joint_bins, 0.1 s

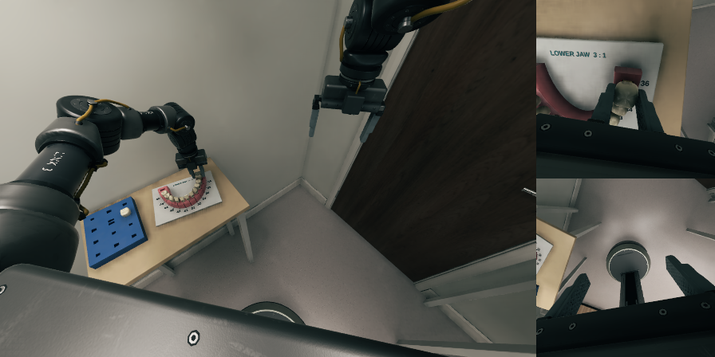R joints 144 -1 -143 97 -32 49 -172, 521 -85 422, 0 0 -100, 0 -100 0, 110. L joints 86 34 -120 59 -61 13 -35, 606 411 71, -1 1 -100, 42 -91 -1, 30. Torso joints 871. Base. Camera 126 14 702, 63 11 -77, 18 -98 0

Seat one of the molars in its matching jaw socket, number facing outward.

128 128 128 128 128 128 128 255 127 127 128 126 129 128 127 64 128 128 128 128
